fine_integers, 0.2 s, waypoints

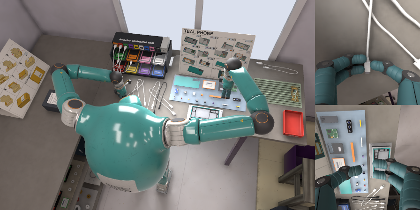R 360 -428 193, -1 0 -100, -100 -1 1, 18, tips 0 -18 129, 12 17 130, -12 17 131. L 330 177 -1, -3 1 -100, -61 -79 1, 8, tips 0 14 129, 12 -10 130, -12 -13 130. Base. Camera -354 -322 1348, 44 18 -88, 21 -97 -9
35959,-42765,19313,22274,-22129,-139,1817,0,-1832,12945,1151,1697,13020,-1152,1693,13056,32988,17745,-118,-29739,10077,443,765,0,1362,12904,1152,-972,12983,-1152,-1255,13030,0,0,0

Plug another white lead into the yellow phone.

35973,-42766,19341,22279,-22133,-130,1841,0,-1874,12939,1151,1687,13028,-1151,1684,13064,32901,17787,-302,-29747,10060,485,0,0,145,12196,1152,-220,12580,-1151,-192,12525,-4,1,-1
